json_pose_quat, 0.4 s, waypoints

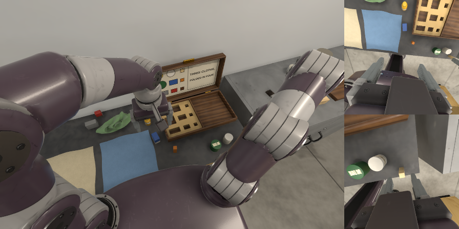R 243 -464 89, 0 0 -100, 5 -100 0, 50. L 286 -27 356, 0 0 -100, 0 -100 0, 94. Base. Head -14 57. Camera 9 -20 834, 52 -13 -84, -25 -97 0
{"right": {"position": [0.243, -0.464, 0.089], "rotation": [0.002, 1.000, 0.027, 0.002], "gripper": 0.050}, "left": {"position": [0.286, -0.027, 0.356], "rotation": [0.001, -1.000, 0.000, 0.001], "gripper": 0.094}, "base": [0.000, 0.000, 0.000], "head": [-0.250, 1.000]}

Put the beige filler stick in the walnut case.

{"right": {"position": [0.243, -0.464, 0.085], "rotation": [0.001, 1.000, 0.027, 0.001], "gripper": 0.047}, "left": {"rotation": [0.000, -1.000, 0.000, 0.000]}}
